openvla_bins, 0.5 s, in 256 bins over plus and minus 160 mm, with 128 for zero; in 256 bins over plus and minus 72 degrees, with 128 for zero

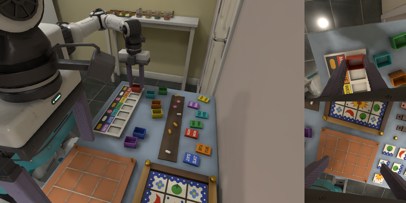R -142 113 304, -3 78 62, -14 61 -78, 128. L -76 -78 838, 1 81 58, 97 14 -21, 42. Base. Camera 504, 3 -78 -62

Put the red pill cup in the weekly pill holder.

128 128 128 128 128 128 255 129 133 130 132 126 130 109 128 128 128
